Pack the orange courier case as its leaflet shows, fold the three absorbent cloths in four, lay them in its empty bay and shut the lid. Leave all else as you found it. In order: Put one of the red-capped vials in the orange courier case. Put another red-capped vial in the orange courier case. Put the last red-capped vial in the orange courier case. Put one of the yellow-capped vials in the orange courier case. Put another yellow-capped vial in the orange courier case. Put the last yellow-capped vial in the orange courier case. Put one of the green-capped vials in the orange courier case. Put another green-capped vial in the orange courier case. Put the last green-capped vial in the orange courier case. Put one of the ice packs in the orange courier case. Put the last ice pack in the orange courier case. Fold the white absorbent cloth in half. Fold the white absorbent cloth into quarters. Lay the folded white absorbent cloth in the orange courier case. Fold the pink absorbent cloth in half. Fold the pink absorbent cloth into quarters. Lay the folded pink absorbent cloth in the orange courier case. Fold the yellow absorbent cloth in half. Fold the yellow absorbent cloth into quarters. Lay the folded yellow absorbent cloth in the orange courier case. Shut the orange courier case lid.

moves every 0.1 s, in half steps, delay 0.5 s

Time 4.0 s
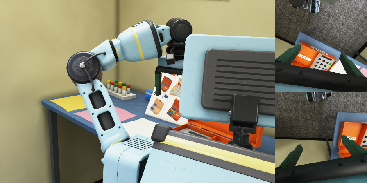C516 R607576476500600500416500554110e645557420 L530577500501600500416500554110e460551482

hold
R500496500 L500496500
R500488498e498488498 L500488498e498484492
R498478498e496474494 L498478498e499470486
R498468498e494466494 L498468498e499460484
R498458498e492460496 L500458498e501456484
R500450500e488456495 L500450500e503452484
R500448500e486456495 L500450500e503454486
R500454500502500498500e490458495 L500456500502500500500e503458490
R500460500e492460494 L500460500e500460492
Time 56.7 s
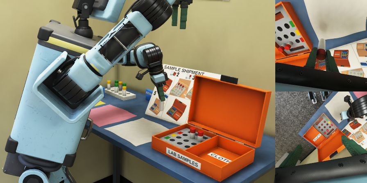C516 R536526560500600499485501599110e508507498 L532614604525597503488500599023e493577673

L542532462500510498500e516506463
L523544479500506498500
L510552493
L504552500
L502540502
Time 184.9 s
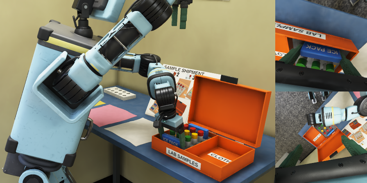C516 R536526560500600499485501599110e508507498 L536643555520596518433500574105e513575620

L500466500e502476504
L500456500e502468504
L500450500
L498450500500500500500
L500454500
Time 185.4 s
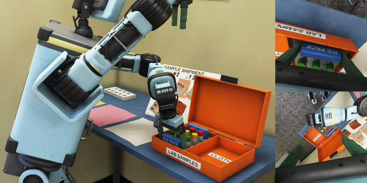C516 R536526560500600499485501599110e509507498 L536640555519596518433500574110e513574620

L500466500
L500480500
L500492500
hold
hold
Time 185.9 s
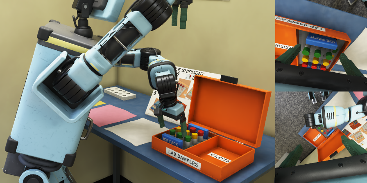C516 R536526560500600499485501599110e509507498 L536628555520596518433500574110e513567621

hold
R496492500 L500492498e498508500
R492472500500500498500e486476501 L500472498500500498500e488524499
R490452499500500496500e476456503 L502454500500500496500e476526497
R492448500500500496500e470450506 L500450502e466520492
R500462500e473460510 L498462502e461524486
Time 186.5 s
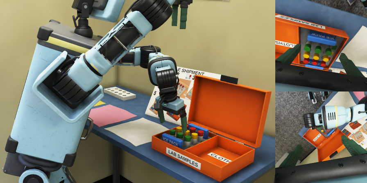C516 R536526560500600499485501599110e508507498 L536625555520596518433500574110e513565621

R508478500500500502500e477472515 L498480500e457530479
R516500501500500506500e491490516 L498502500500500504500e463548478
R514512501 L498512500e481548485
L500510502e496526494
R498494500
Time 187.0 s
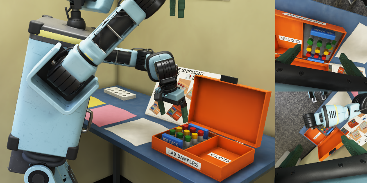C516 R534514560502600500485501599110e502497500 L536613555521596518433501574110e506571619

hold
hold
B499500505
B497502516
B494503529
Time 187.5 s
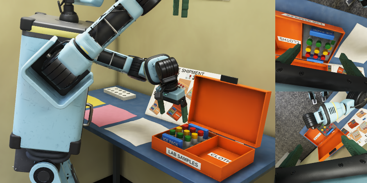C516 R537514560500600500485500599110e501495502 L536614555520596517433500574110e501579617

B491504542
B488506554
B486507562
L498500500 B485507568
B485507572
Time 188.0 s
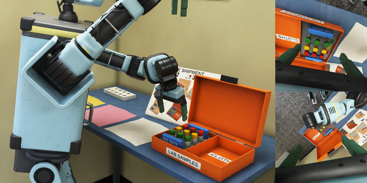C516 R535515565499600500481500598110e502496505 L535614560519596519430500571110e497579620

B485507572
B485507569
B486506564
B488505557
B491505547
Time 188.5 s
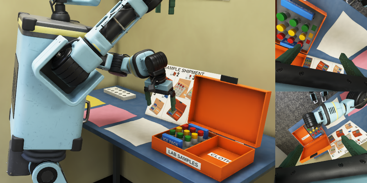C516 R521514593500600499458501591110e504496527 L522614588514596522415500552110e471579637

B493504535
L502500500500500502500 B496502521
L502500500
hold
hold
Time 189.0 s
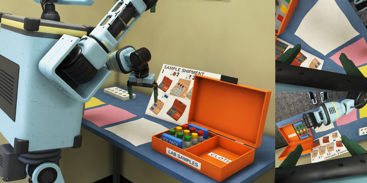C516 R502514615500600499438501578110e501496547 L504614610509596525405501531110e443579646

hold
hold
hold
hold
hold
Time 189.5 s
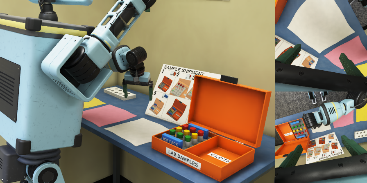C516 R499514618500600499435500576110e500496550 L501614613507597525404500527110e439579647

R511508491500500500460e507494484 L498500506500502500460
R523516481500500500460e516492469 L495500512498504500460e493488518
R540524468500500500460e525492453 L493500518498506502460e490478527
R551534459500498500460e535498442 L491500523498508502460e486474533
R561546453502500500470e548512439 L488502531496510502468e480474541
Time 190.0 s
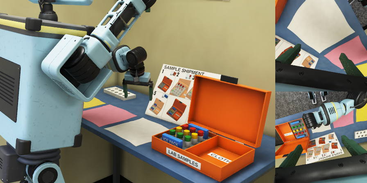C516 R499514618500600499435500576110e500496550 L501614613507597525404500527110e439579647

R565552452502500500500e552522439 L488502537494512502500e475472545
R562562460e549530447 L483502543494514504500e471474544
R556572469e545534459 L481502547494516504500e465484542
R547582483e538536468 L485504547494516502500e466494538
R539590492e533536482 L489506545494516502500
